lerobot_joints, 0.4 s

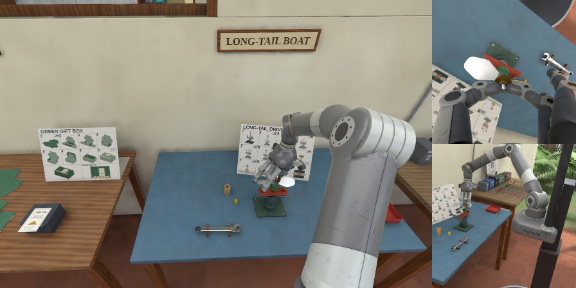R joints 31 42 23 87 -33 67 -139, 647 -140 228, -3 6 -100, -45 89 7, 10, tips 0 -19 158, 30 95 176, 0 14 160, -30 95 176. Torso joints 807. Base. Camera 26 154 928, 78 -2 -63, -3 -100 0
{"j1.pos": 30.6, "j2.pos": 41.7, "j3.pos": 23.0, "j4.pos": 87.0, "j5.pos": -32.6, "j6.pos": 67.0, "j7.pos": -139.3, "grip.pos": 7, "thumb_x.pos": 0.0, "thumb_y.pos": -19.1, "thumb_z.pos": 158.0, "index_x.pos": 30.3, "index_y.pos": 95.3, "index_z.pos": 175.5, "middle_x.pos": 0.0, "middle_y.pos": 14.2, "middle_z.pos": 160.4, "ring_x.pos": -30.3, "ring_y.pos": 94.7, "ring_z.pos": 176.2, "t1.pos": 807.0, "forward.pos": 0.0, "left.pos": 0.0, "turn_left.pos": 0.0}

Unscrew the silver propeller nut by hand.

{"j1.pos": 26.1, "j2.pos": 39.2, "j3.pos": 15.5, "j4.pos": 89.4, "j5.pos": -23.9, "j6.pos": 61.9, "j7.pos": -103.8, "grip.pos": 13, "thumb_x.pos": 0.0, "thumb_y.pos": -23.9, "thumb_z.pos": 158.0, "index_x.pos": 30.3, "index_y.pos": 100.3, "index_z.pos": 173.0, "middle_x.pos": 0.0, "middle_y.pos": 19.9, "middle_z.pos": 160.4, "ring_x.pos": -30.3, "ring_y.pos": 100.2, "ring_z.pos": 173.7, "t1.pos": 807.0, "forward.pos": -0.1, "left.pos": 0.0, "turn_left.pos": 0.0}
